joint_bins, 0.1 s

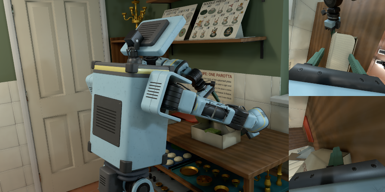R joints 73 24 -74 38 123 -54 -2, 643 -168 40, 26 72 -64, -3 -66 -75, 0. L joints 117 6 -108 94 76 -57 -1, 496 -87 239, 46 -27 -85, -87 4 -49, 77. Torso joints 509. Base. Camera -730 -1048 650, 59 78 -21, 78 -62 -7

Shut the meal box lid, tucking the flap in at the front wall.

128 128 128 128 128 128 128 0 126 128 127 130 124 129 132 178 128 128 128 128
